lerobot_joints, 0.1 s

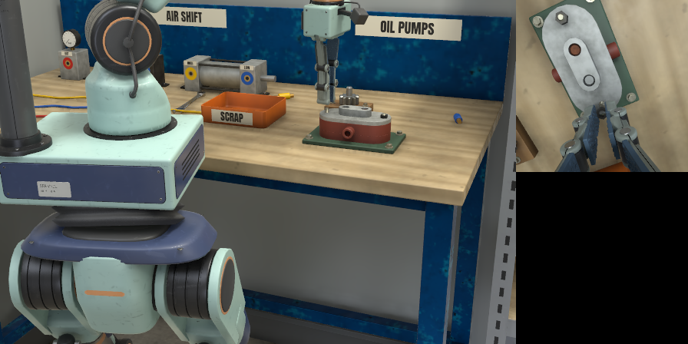R joints 65 30 32 107 -20 49 -89, 399 -296 96, 2 1 -100, -91 41 -1, 12. Torso joints 358. Camera -1048 -367 487, 92 14 -36, 14 -99 -2
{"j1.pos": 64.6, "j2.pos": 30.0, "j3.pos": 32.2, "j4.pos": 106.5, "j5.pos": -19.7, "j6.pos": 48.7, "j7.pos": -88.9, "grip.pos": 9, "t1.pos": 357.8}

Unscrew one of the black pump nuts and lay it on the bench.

{"j1.pos": 60.2, "j2.pos": 27.8, "j3.pos": 28.9, "j4.pos": 107.3, "j5.pos": -16.5, "j6.pos": 48.9, "j7.pos": -74.2, "grip.pos": 0, "t1.pos": 357.8}
